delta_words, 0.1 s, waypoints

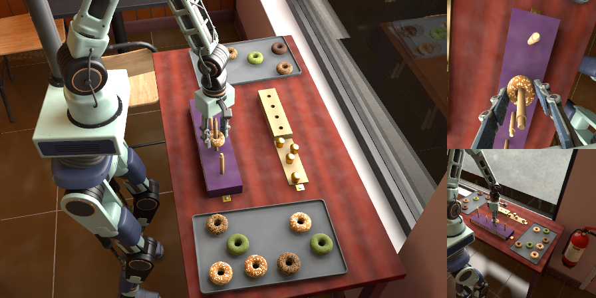R -35 1013 905, -1 100 0, -78 -1 -63, 51. Base. Camera 1113, -1 76 64, 100 1 0

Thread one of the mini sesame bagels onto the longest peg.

R left 1 down 27 tipaway 0 close 1 B500500500
